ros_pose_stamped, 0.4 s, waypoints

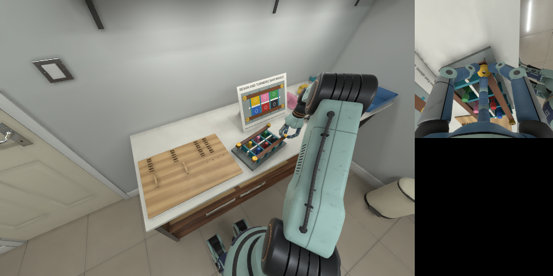R 343 -480 887, 0 -1 -100, -73 69 -1, 19, tips 0 -17 146, 15 9 146, -16 8 146. Base. Head -26 49. Camera 45 176 1485, 59 -29 -75, -43 -90 0
pose: {position: {x: 0.3429, y: -0.4802, z: 0.8867}, orientation: {x: 0.397, y: -0.918, z: 0.006, w: 0.001}}
gripper: {position: 0.0188}
thumb: {thumb_x: 0.0000, thumb_y: -0.0170, thumb_z: 0.1461}
index: {index_x: 0.0148, index_y: 0.0087, index_z: 0.1462}
middle: {middle_x: -0.0159, middle_y: 0.0084, middle_z: 0.1461}
base: {forward: 0.0000, left: 0.0000, turn_left: 0.000}
head: {pan: -0.449, tilt: 0.849}

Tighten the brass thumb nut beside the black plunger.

pose: {position: {x: 0.3420, y: -0.4804, z: 0.8878}, orientation: {x: 0.598, y: -0.801, z: 0.003, w: 0.002}}
gripper: {position: 0.0330}
thumb: {thumb_x: 0.0000, thumb_y: -0.0253, thumb_z: 0.1465}
index: {index_x: 0.0221, index_y: 0.0125, index_z: 0.1465}
middle: {middle_x: -0.0220, middle_y: 0.0129, middle_z: 0.1464}
base: {forward: -0.0001, left: -0.0001, turn_left: 0.000}
head: {pan: -0.451, tilt: 0.850}
